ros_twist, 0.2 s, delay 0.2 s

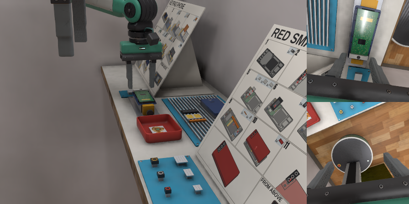R 368 -146 257, 0 0 -100, 0 -100 0, 110. L 465 288 59, 0 0 -100, -98 -20 0, 52. Camera 482 -724 356, 2 94 -33, 100 -2 0

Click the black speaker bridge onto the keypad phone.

right_twist: {linear: {x: 0.000, y: 0.000, z: 0.000}, angular: {x: 0.00, y: 0.00, z: 0.00}}
right_gripper: {position: 0.110}
left_twist: {linear: {x: 0.171, y: -0.139, z: 0.010}, angular: {x: 0.00, y: 0.00, z: 0.00}}
left_gripper: {position: 0.052}
